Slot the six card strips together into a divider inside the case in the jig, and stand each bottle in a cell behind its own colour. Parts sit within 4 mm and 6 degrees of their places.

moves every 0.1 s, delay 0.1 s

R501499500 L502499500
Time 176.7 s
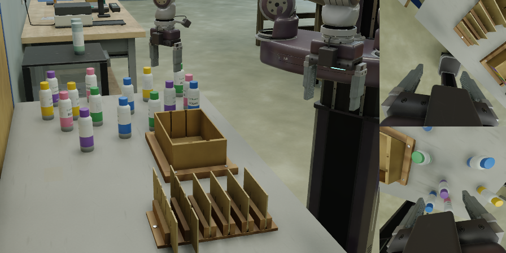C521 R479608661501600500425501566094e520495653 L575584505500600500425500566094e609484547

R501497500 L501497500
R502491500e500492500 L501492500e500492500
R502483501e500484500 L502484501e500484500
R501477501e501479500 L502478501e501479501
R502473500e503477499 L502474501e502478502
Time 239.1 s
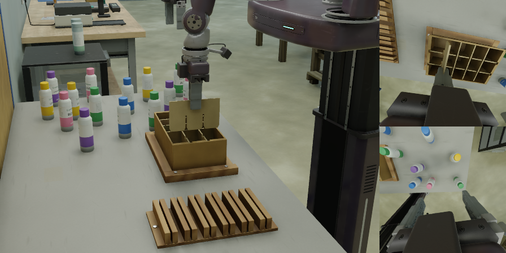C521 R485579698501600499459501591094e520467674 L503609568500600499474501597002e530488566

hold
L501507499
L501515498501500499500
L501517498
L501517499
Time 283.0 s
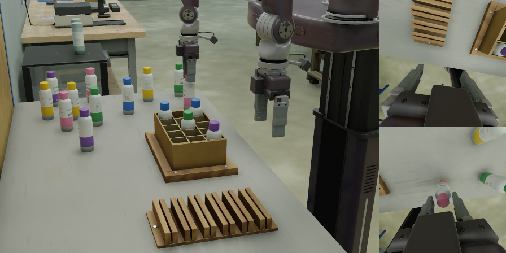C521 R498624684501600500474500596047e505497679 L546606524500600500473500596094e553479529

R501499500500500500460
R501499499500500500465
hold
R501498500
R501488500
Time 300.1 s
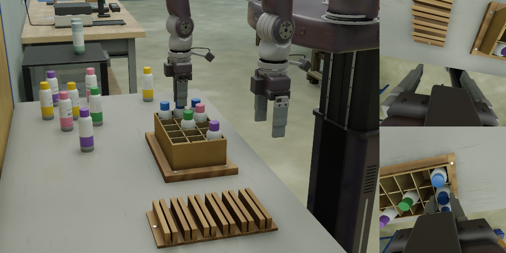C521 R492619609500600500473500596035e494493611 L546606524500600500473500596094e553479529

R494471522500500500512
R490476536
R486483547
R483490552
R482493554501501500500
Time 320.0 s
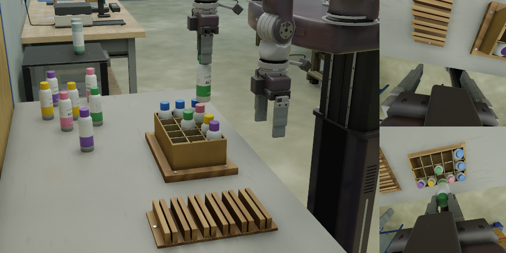C521 R510585590500600501474499596027e525462608 L546606524500600500473500596094e553479530

R501524500
R501514502
hold
hold
hold
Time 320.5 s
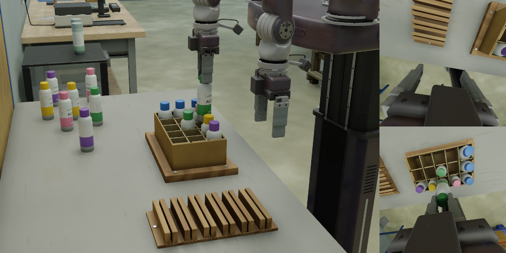C521 R510596589500600500474500597027e520471601 L546606524500600500473500596094e553479529

hold
hold
hold
R500499502
hold
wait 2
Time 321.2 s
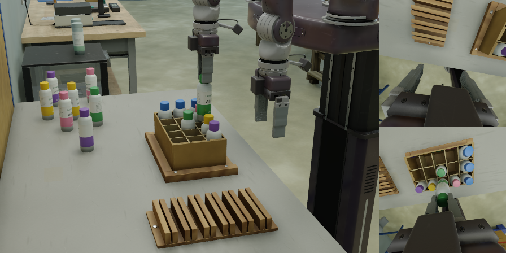C521 R510596589500600500474500597027e520471601 L546606524500600500473500596094e553479529

R500506504500500499500
R500513506
R500515504
R501515502499500500500
R502521502
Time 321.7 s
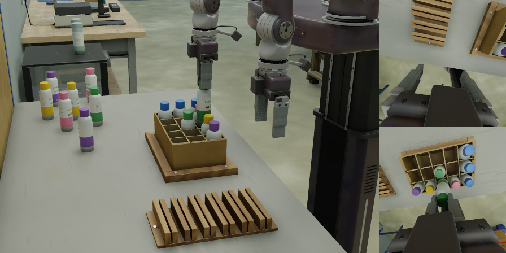C521 R510601590501600500474500597027e517475599 L546606524500600500473500596094e553479529

R501528501
R501532501
R500532501
R500525501
R501515501
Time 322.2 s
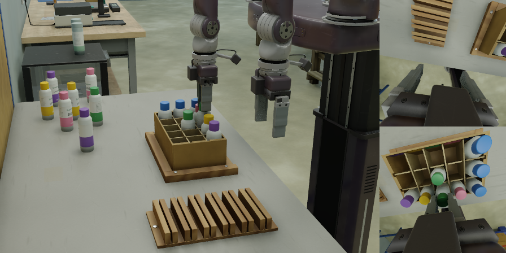C521 R510619590501600500474500597027e516491599 L546606524500600500473500596094e553479529

R501508501
R501504501
R501501501
hold
hold
R500499501
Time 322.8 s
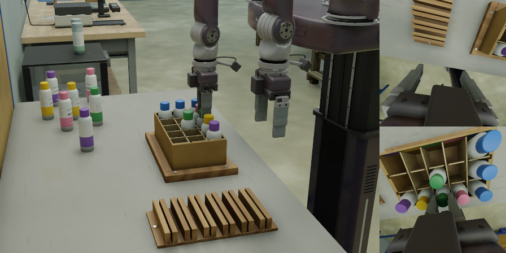C521 R510622590501600499474501597027e517496599 L546606524500600500473500596094e553479529

hold
R501499501
hold
R501499501500500500510
R501499501500500500508
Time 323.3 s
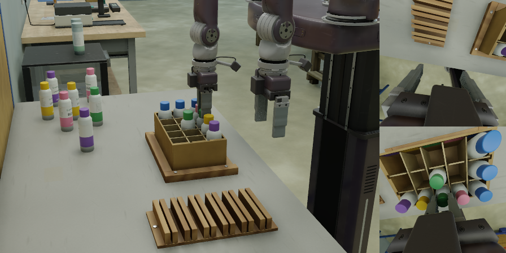C521 R510622590501600499474501597027e517496600 L546606524500600500473500596094e553479529

hold
hold
R501496501
R501485501
R501476500
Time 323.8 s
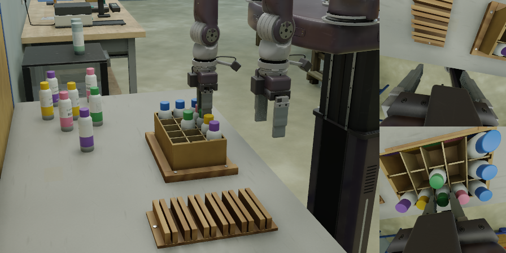C521 R510622590501600499474501597035e517495600 L546606524500600500473500596094e553479529

R501473501
R501477501
R500487501
hold
hold
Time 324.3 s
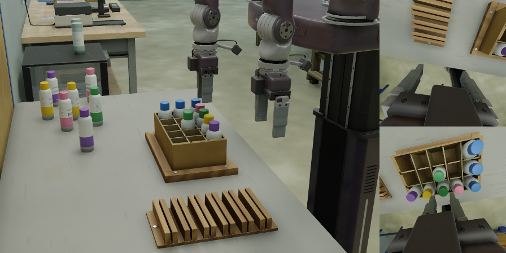C521 R510610590501600499474501597035e518484600 L546606524500600500473500596094e553479529

hold
B500498502
B502490511
B505478525
B509466539
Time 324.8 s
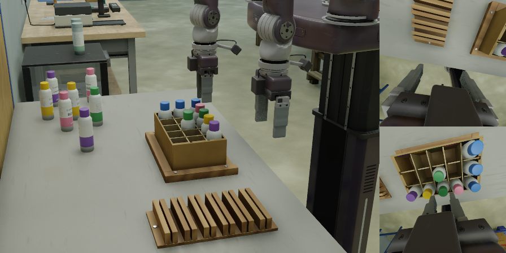C521 R510610590501600500473501596035e517484601 L547606524500600500472500596094e553479530

B512456551
B514448560
B515442566
B516440569
B517441569
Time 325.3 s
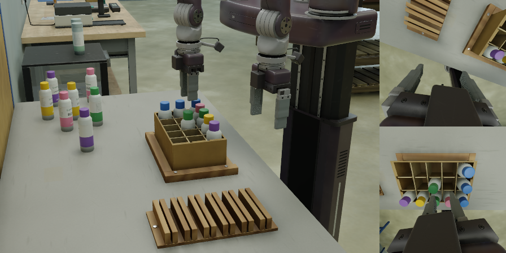C521 R497611594501600499454501589035e502484606 L547606538500600500453500588094e552479544

B516445565
B513451557
B510459547
B508469535
B505482522
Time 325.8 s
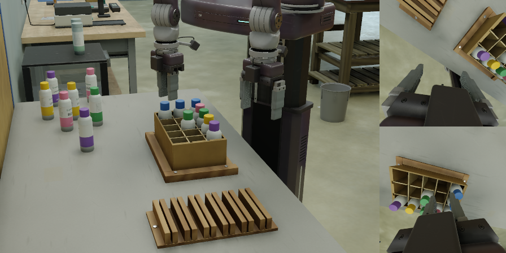C521 R482611595501600500435501576035e486484607 L544606551500600500434500575094e548479559

hold
hold
hold
hold
hold
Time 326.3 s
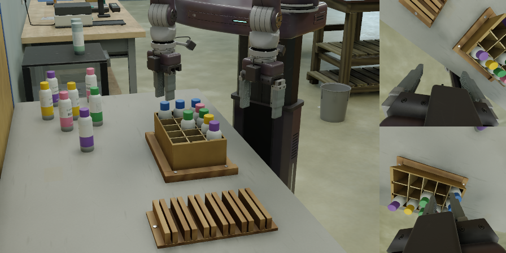C521 R482611594501600500432501573035e483484607 L544606553500600500431500573094e548479561

hold
hold
hold
hold
R490497501500500500512 L507496499
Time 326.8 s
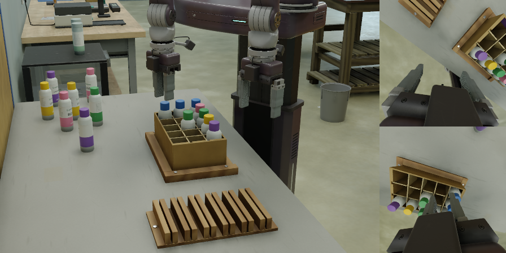C521 R481611595501600500432501573035e483484607 L544606553500600500431500573094e547479561

R476495501500499500500 L514493498
R462495501500498500500 L523494496
R451496502500497501500 L531496493
R445497502500497502500 L536498491
R444499502500497502500 L536500492
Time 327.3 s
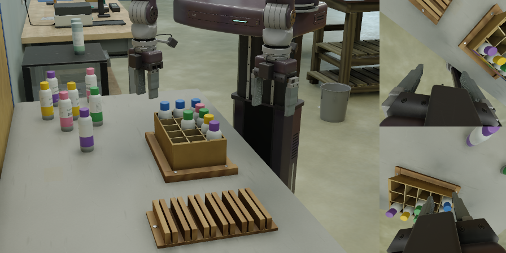C521 R466609594501600500430501571047e472484610 L553604551499600500431500573094e556477558

R444499502500497501500 L528502493
R443500502501497501500 L517504495
R444502502501497501500 L508502498
R447505502500497501500
R460509502
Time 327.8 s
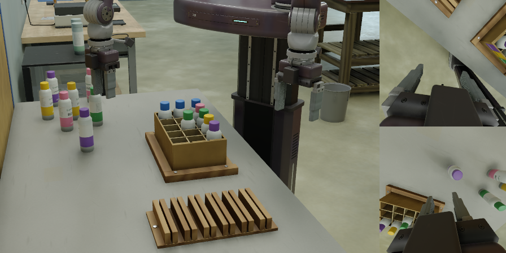C521 R436609594501600500426501567047e454488616 L566606548499600500432499573094e567479555

R475511501500499501500 L500499500
R488507501
hold
hold
R501499501500500501500
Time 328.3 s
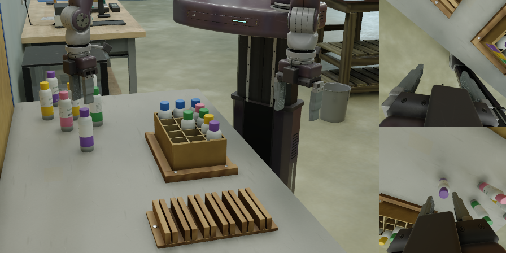C521 R423613594501600500425501566047e447494618 L566606548500600500431500573094e567479556

hold
hold
hold
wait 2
L500500502
R501500501
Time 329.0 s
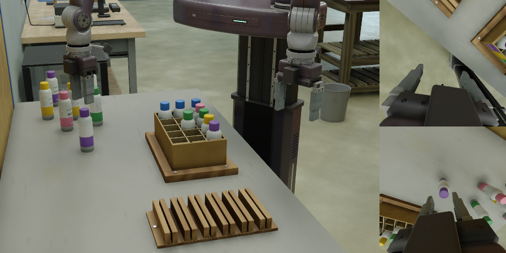C521 R423613594500600500424500566047e447494617 L566606548500600500431500573094e567479556

hold
hold
hold
R500507502
R500515504500500499500
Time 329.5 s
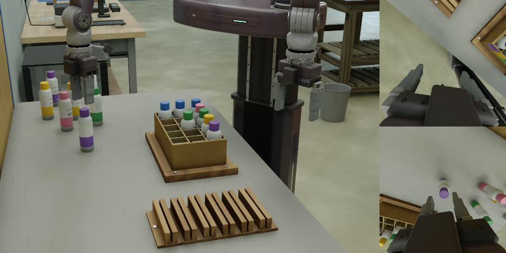C521 R423614594500600500424500566047e447495617 L566606548500600500431500573094e566479556

R500519504
R500519502
R500515501
R501509501
R501504501
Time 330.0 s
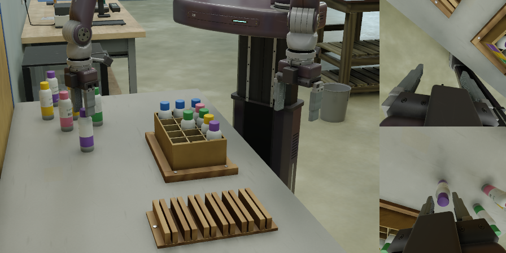C521 R423623595501600500425501566047e445503616 L565606548500600500431500573094e566479556

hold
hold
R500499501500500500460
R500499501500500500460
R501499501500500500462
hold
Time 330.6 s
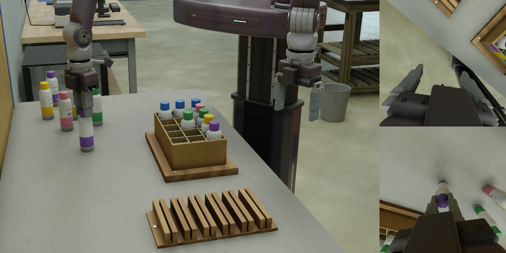C521 R423624595501600500424500566027e444504616 L566606548500600500431500573094e567479556

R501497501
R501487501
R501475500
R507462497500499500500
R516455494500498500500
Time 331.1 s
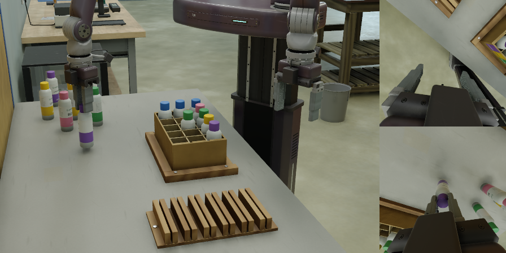C521 R423619595501600500425500566028e446499617 L565606548500600500431500573094e566479556

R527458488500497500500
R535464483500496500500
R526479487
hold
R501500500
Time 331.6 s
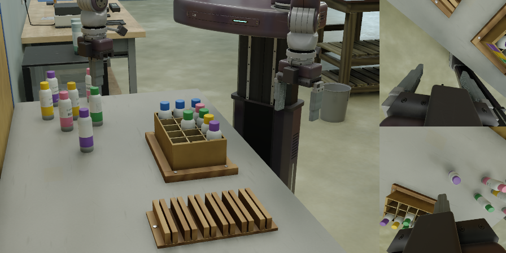C521 R436599588499600500421500562000e458482617 L566606548500600500431500573094e566479556

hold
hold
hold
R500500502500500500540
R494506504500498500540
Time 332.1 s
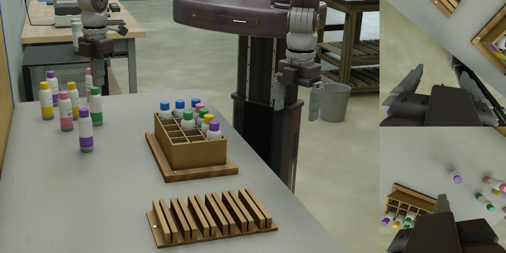C521 R436600588500600500421500562000e458482616 L565606548500600500431500573094e566479556

R486514507500496500537
R478522511500493500500
R474526513500491501500
R477523512500492501500
R484516509499495501500
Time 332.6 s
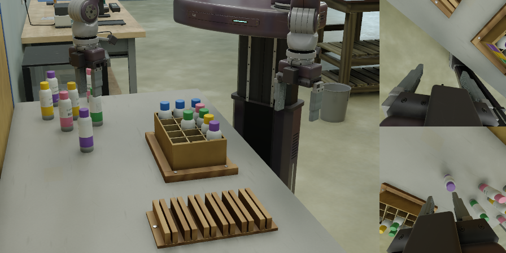C521 R427609592500600500416500554046e450490617 L566606548500600500431500573094e566479556

R492507505
hold
hold
hold
hold
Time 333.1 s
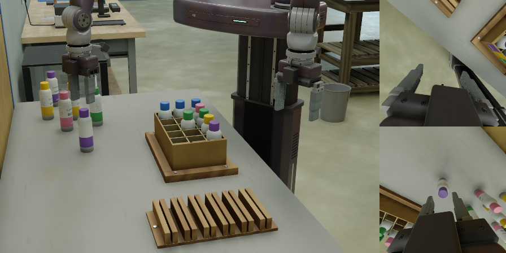C521 R423613594500600500413500550046e447494618 L566606548500600500431500573094e567479556

R500508501501500499500
R501516502
R501519502
R501518501
R500514501
